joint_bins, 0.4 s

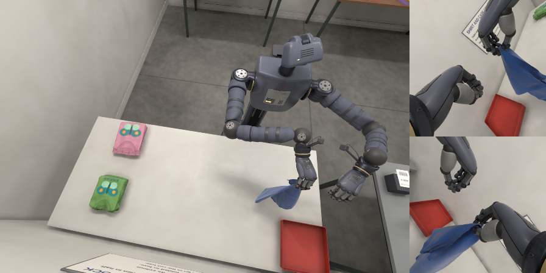R joints 90 4 -66 89 34 -85 46, 613 99 445, 43 -2 -90, 83 40 39, 0, tips 16 44 122, 21 58 124, 4 59 125, -13 55 122, -27 57 110. L joints 82 56 -55 97 82 -59 -6, 633 235 444, 41 -10 -90, -67 64 -38, 0, tips 15 -43 123, 21 -54 125, 5 -53 125, -13 -51 122, -27 -53 109. Torso joints 730. Base. Camera 843 -304 1298, -41 -7 -91, -17 99 1

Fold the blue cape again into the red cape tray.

136 120 131 117 128 124 126 0 128 128 128 128 128 128 128 128 128 128 128 128 128 128 128 134 124 132 116 136 122 116 0 128 128 128 128 128 128 128 128 128 128 128 128 128 128 128 128 128 128 128
